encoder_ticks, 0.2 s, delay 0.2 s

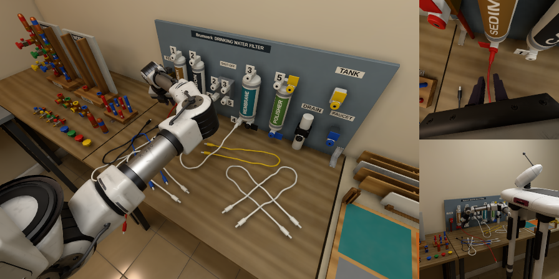R joints 14 98 -99 84 78 -65 50, 846 303 114, 40 17 -90, 42 -91 2, 19. Torso joints 659. Base. Camera 294 -296 684, 57 39 -72, 54 -84 -4
2212,3160,920,3009,2940,1313,2612,19,659,0,0,2048

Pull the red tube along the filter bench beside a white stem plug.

2338,3135,979,3159,3067,1330,2191,19,660,0,0,2048
